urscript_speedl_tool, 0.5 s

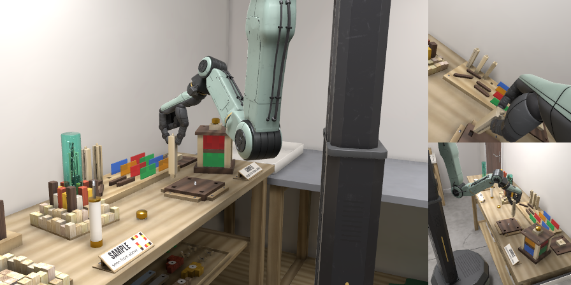R -128 306 1442, -3 100 2, -88 -3 48, 6, tips 19 39 148, 22 74 150, 8 54 76, -14 52 67. Base. Camera 467, 0 21 98, 100 -1 0

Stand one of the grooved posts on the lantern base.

speedl(in_tool([-0.001, -0.005, 0.038, -0.01, 0.00, 0.00]), a=5)
rq_move(255)
set_thumb([0.002, 0.000, 0.000])
set_index([0.000, 0.000, 0.000])
set_middle([0.000, 0.000, 0.000])
set_ring([0.000, 0.000, 0.000])
set_base([0.000, 0.000, 0.000])
